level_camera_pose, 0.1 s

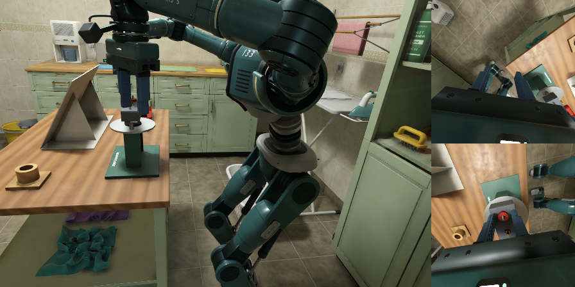R -274 235 920, 1 100 0, 98 -1 19, 35. L -154 153 523, -1 100 0, -74 -1 68, 52. Base. Camera 469, 2 40 92, 100 -6 0
R432559480501600500598499519035 L461538381499600500426499568052 B500500500

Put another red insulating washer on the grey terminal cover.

R431558485501600500598499519035
